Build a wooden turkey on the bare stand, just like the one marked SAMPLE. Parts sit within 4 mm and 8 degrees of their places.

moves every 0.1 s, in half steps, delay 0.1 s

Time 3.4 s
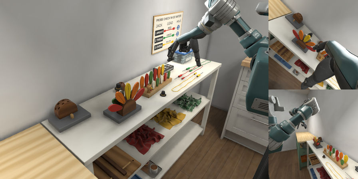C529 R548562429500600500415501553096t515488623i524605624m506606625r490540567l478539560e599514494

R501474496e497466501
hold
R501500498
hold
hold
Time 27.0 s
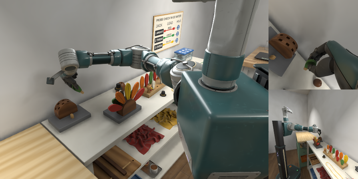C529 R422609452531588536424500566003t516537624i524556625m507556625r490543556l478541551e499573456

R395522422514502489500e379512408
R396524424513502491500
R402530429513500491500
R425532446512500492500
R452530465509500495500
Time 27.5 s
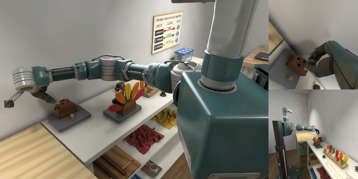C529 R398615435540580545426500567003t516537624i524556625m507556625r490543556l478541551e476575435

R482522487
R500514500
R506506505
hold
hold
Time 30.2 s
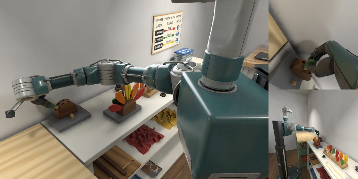C529 R398622437539578549423498564003t516537624i524556625m507556625r490543556l478541551e474579432

R509506504
R508506506
R508506506
R509506504
R509506504
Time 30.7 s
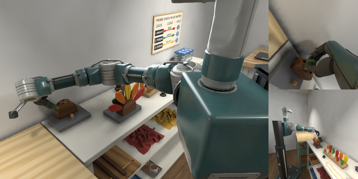C529 R399624438539578549423498564003t516537624i524556625m507556625r490543556l478541551e476580434

R509506504
R509506504
R509506504
R507504503
hold
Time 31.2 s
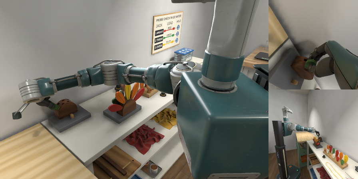C529 R401626440538578549423498563003t516537624i524556625m507556625r490543556l478541551e477581436

R501498498
hold
hold
hold
R503498497
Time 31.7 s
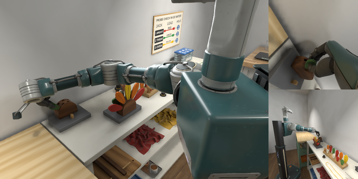C529 R401626440539578549423498564003t516537624i524556625m507556625r490543556l478541551e477581435

hold
Rt501506499i499497499m500497499
R503498499t500501500i500499500m500499500
Rt500499500i500501500m500501500
Rt500499500i500502500m500502500
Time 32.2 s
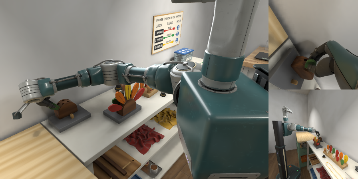C529 R401626440539578549423498564006t516536625i524557626m507556626r490543556l478541551e477581435

Rt500498500i500502500m500503500
Rt500498500i500503500m500503500
Rt500492500i500508500m500509500r500499502l500499502
Rt500493500r500498506l501498505
Rr500499505l500499504
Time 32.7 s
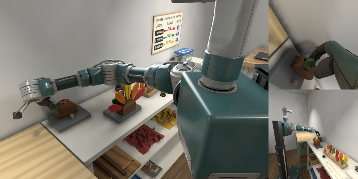C529 R401626440539578549423498564017t515531624i524563625m507563626r490542557l478541552e477581435

Rr500499503
Rr500498503l500500502
Rr500498504
hold
R502496496l500500502
R497490492r500501501
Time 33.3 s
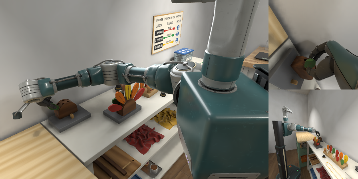C529 R401626440539578549423498564024t515527624i524566625m507567626r490539564l478539557e477581435

R490480484r500501501
R494470484499498502500l501500501
R515468496497498503500
R547468521493498506500
R581472550491500509500
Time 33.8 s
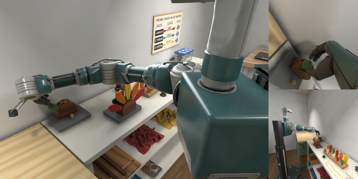C529 R400621438537579548422498563024t515527624i524566625m507567626r490540566l479539559e477579435

R604476565489500510500
R614478569487498509500
R614476569488498508500e627468584
R613476571490500508500
R613476571489500510500
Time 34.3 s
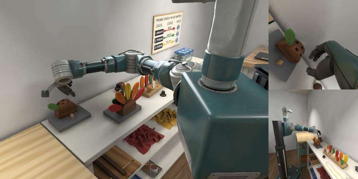C529 R427615455529587540421498562024t515527624i524566625m507567626r490540566l479539559e510573461

R615476570487498509500
R615476570487498509500
R614476569488498508500
R613478571488498508500
R613484571487498509500e654450480
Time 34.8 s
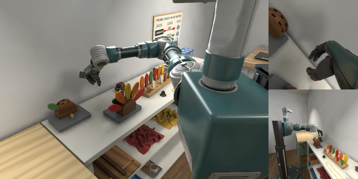C529 R456609473521593531421497561024t515527624i524566625m507567626r490540566l479539559e550559467

R615488572487500509500
R615492572487500509500
R613496571489498510500
R613496571489498510500e612484443
R615496572489498510500e596494443
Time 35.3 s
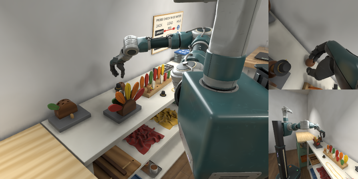C529 R485608492512597520420497560024t515527624i524566625m507567626r490540566l479539559e584550455

R614498574487498509500e581504447
R610504572487500509500e562512456
R606516568489500510500e550526463
R602534566490498508500e538544473
R597552562490498508500
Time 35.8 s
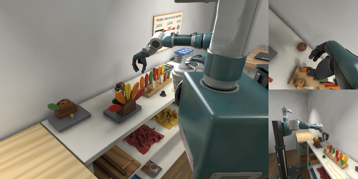C529 R511609508503599510420497560024t515527624i524566625m507567626r490540566l479539559e599552445

R584564556492498507500
R568566544496498505500
R546556530497498503500
R522540514
R505522502
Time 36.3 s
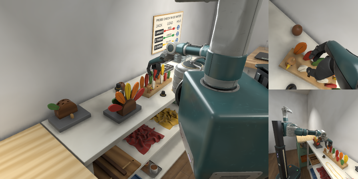C529 R532625522496600503419495558024t515527624i524566625m507567626r490540566l479539559e603568442

hold
R497500497
hold
hold
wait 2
R495500498
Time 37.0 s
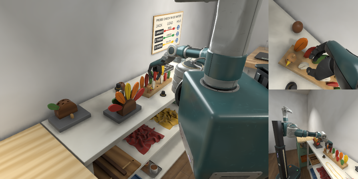C529 R532627522497600503419496558024t515527624i524566625m507567626r490540566l479539559e603568442

R493500497
hold
hold
R499500497t500501500i499499500m500498500
R499506497t500505500i499494500m500494500
R497516497
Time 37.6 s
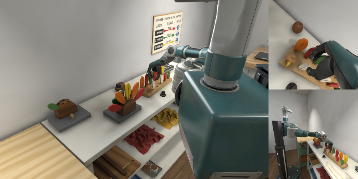C529 R531627522497600503419496558023t515528624i524565626m507566626r490540566l479539559e603568442

R497530497t500505500i500494500m500494500
R497540497t500505500i500494500m500494500
R499538497t499504500i500494500m500494500
R497528497t499505500i500494500m500494500
R497514497t500503500i500494500m500494500
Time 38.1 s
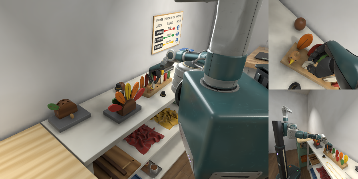C529 R531636522497600503419496558006t515535625i524556626m507556626r490540566l479539559e602572443

Rt501505498i500498498m499498498
Rt502510496i499496497m499497497r500500498l500500498
R499500497498502499500t502514495i498496497m499496497r500500497
Rt502512496l500500497
R499494497500500500500i499493498r500500497
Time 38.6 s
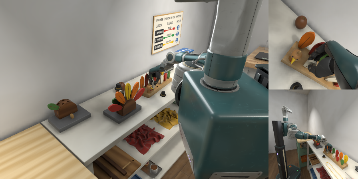C529 R531637521497600503419496559004t515536624i524555625m506555625r491540564l479540557e602572443

R497484497r500500497l501501498
R497470497l501501498
R495448496m500494497r499500497l500501498
R492428494
R478412486501500498500r500501497l500500498
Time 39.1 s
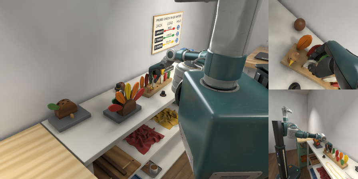C529 R531629521497600503419496559003t515536624i524555626m507555625r490540560l479541554e603567442

R462408476
R435426460503502497500r500501498l500501498
R413450445504502495500
R395470435504502495500e467454525
R389480430504502495500r500501499e454466534
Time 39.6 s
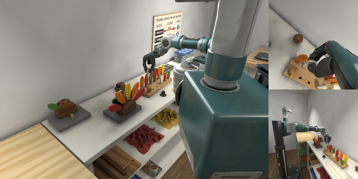C529 R517611513500600505420497560003t515536624i525555626m507555625r490541557l478542551e599553445

R385484428504502495500e448472538
R386484426504504495500e439480543
R385484428506504496500e428494548
R384484427506502496500e418502551
R385486428504502495500e406512552
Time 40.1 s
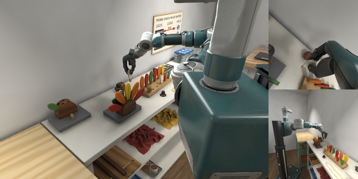C529 R487607495504599510421497562003t515536624i525555626m507555625r490542556l478542551e583549456

R386490426504504495500e394522551
R386492426506504496500e385530546
R386498426506502496500e373538539
R388504427504502495500
R387508429504502495500
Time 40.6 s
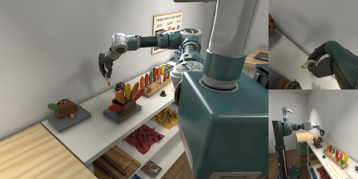C529 R458605477509599515423497563003t515536624i525555626m507555625r490542556l478542551e552558467

R387508429507502494500t503511497i497493497m499495498r499501500
R388506427507502494500
R391506426506504496500
R390506428506504496500
R392506429506502496500e367534449
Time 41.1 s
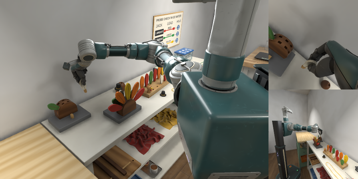C529 R429607460514597519425498566003t515536624i523555625m506555625r490543556l478542551e515572463

R395506431504502495500e377518442
R417508445503502497500
R442512463504500500500
R473512483
R494512493502500501500
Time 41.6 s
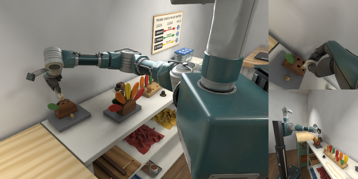C529 R406610446517596522425498566003t515536624i523555625m506555625r490543556l478542551e493575452

R503508499
hold
hold
hold
hold
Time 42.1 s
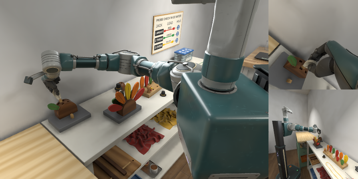C529 R406612446517596522425498567003t515536624i523555625m506555625r490543556l478542551e493576451

hold
R505496498
R507496499
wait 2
Rt501511497
hold
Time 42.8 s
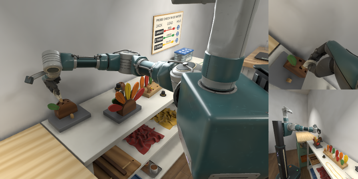C529 R407611446517596522425498567003t515536624i523555625m506555625r490543556l478542551e494576452

R503500497501500498500
R503504497502498496500
R501508498502496496500
R500510500502496496500
R502510501
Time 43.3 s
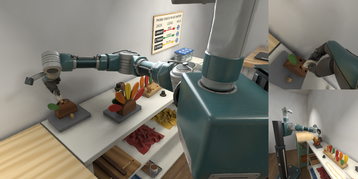C529 R407612446519595523424499566003t515536624i523555625m506555626r490543556l478542551e493576452

R504510500
R506510501
R506510501
R504510500
R504510500
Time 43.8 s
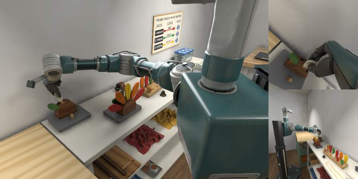C529 R407616447520595524424499565003t515536624i523555625m506555626r490543556l478542551e494577452

R504510500
R504510500
R504510500
R504510500
R504510500
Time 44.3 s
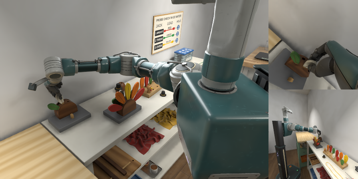C529 R408619448520595524424499565003t515536624i523555625m506555626r490543556l478542551e495578452

R504508500
R503498499
hold
hold
hold
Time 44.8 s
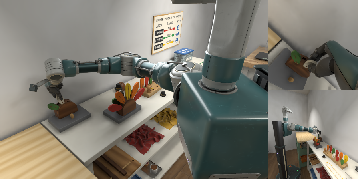C529 R408620448520595524424499565003t515536624i523555625m506555626r490543556l478542551e495578452

hold
Rt502511496i500494498
Rm500496498
Rt501505498i500497499m500498499
Rt499500500i499500500m499500500
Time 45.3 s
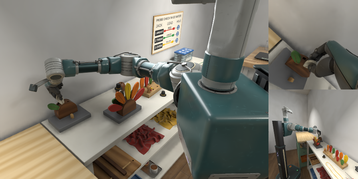C529 R408620448520595524424499565004t515536624i524555625m507555626r490543556l478542551e495578452

Rt500499500i499501500m500501500
Rt500498500i499502500m500502500
Rt500498500i499502500m500502500
Rt500497500i500503500m500503500
Rt500492500i500509500m500510500r500499504l500500502
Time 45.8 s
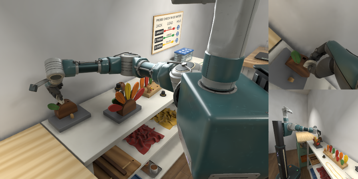C529 R408620448520595524424499565009t515533624i523557626m506557626r490543556l478542551e495578452

Rt500494500i501509500l500499503
Rr501497504l500499503
Rm500502500r500499505l501498506
Rr500499505
Rr500501503
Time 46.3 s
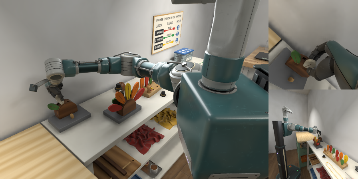C529 R408620448520595524424499565025t514527624i523566626m506567626r490540563l478540557e495578452

Rr500500502
R502496496l500500501
R501484494
R497470492
R507460499499500502500
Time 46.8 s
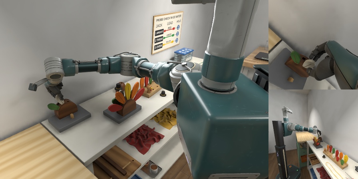C529 R408618448520595524424499565025t514527624i523566626m506567626r490540566l478539559e495578452

R527462512
R559470535497500503500
R585482554496498505500
R603492569496498505500
R610496572496498505500
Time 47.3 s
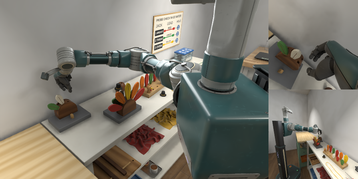C529 R420611456517596522423499564025t514527624i523567626m506567626r490540566l478539560e506575459

R608498571494498504500
R608496571494498504500
R608496571495498502500
R610496572497498503500e632444500
R608496571496498505500
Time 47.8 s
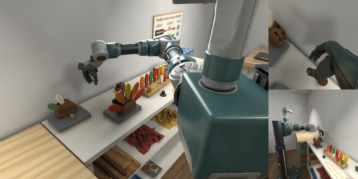C529 R451611477513598518422499563025t514527624i523567626m506567626r490540566l478539560e547560467

R608496571493498506500
R610498572494498504500
R609498574496498505500
R609500574496498505500
R607502573496498505500e584484459
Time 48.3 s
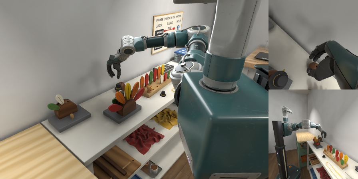C529 R476611494508599513421498561025t514527624i523567626m506567626r490540566l478539560e571550461

R608504573496498505500e572496462
R608506573496498505500e562502465
R608506571496498505500e554508468
R606506570496498505500e544526476
R606506572496498505500e537540482
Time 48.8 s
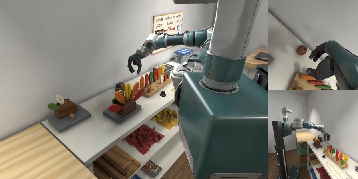C529 R507612514503600509420497560025t514527624i523567626m506567626r490540566l478539560e592549450

R606508572496498505500e527548488
R606508572497498503500e518558495
R607506570497498503500e509558500
R601514568497498503500
R596524565497498503500
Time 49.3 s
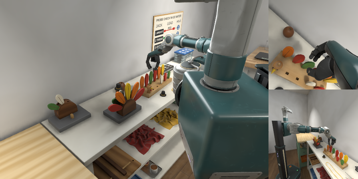C529 R535615533499600504419496559025t514527624i523567626m506567626r490540566l478539560e597562447

R575542552497498503500
R554558536497498501500
R530554520
R513534510503500499500
R501514503
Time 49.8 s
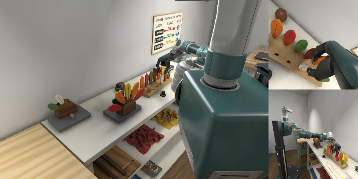C529 R547626542497600502418496558025t514527624i523567626m506567626r490540566l478539560e593572450

R499504497
R499500497501500498500
hold
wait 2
R495498496
R494498495
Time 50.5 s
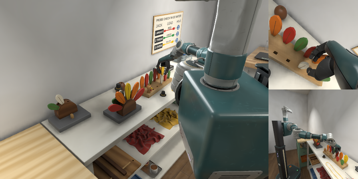C529 R548627543497600503418496558025t514527624i523567626m506567626r490540566l478539560e593573450

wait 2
R497498497
hold
R497500497t501503500i500497500m500497500
R497506497t501505500i500494500m500494500
R497514497t500505500
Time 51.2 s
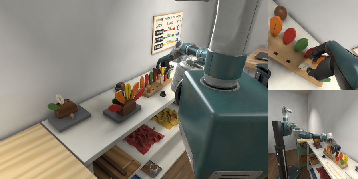C529 R547628542497600503418496558020t515529624i524564626m506564626r490540566l478539560e593573450

R497528497t500504500i500494500m500494500
R497538497t500504500i500494500m500494500
R497538497t500504500i500494500m500494500
R495528496498500499500t500504500i500494500m500494500
R496514494t500505500i500494499m500494499
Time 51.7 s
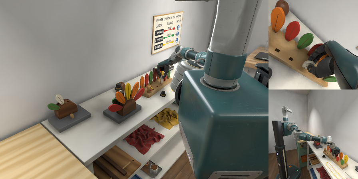C529 R547635542497600503418496558006t515534625i524556626m506556626r490540566l478539560e592577450

R497504497t500504499i500497499m500498499
Rt501509497i499497498m500498498r500500498l501500498
Rt501513495i498496498m499496497r500500497
Ri498495498l501500497
R497496497i499493498m499493497r500500497
